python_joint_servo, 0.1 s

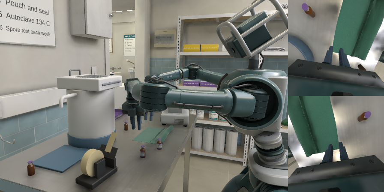R joints 104 29 -106 87 -70 72 -36, 510 -86 59, 0 20 -98, 100 0 0, 20. L joints 95 30 -94 87 -79 79 -34, 509 80 61, 0 -21 -98, -100 0 0, 20. Torso joints 368. Base. Camera 126 971 379, 36 -92 -17, -93 -36 1
right.servo_j([1.810, 0.501, -1.856, 1.512, -1.227, 1.253, -0.632])
right.gripper.move(0.020)
left.servo_j([1.660, 0.518, -1.634, 1.515, -1.373, 1.375, -0.591])
left.gripper.move(0.020)
torso.move(0.368)
base.move(0.000, 0.000, 0.000)

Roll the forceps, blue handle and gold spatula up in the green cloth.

right.servo_j([1.792, 0.502, -1.864, 1.518, -1.242, 1.234, -0.629])
left.servo_j([1.640, 0.517, -1.642, 1.514, -1.388, 1.356, -0.593])
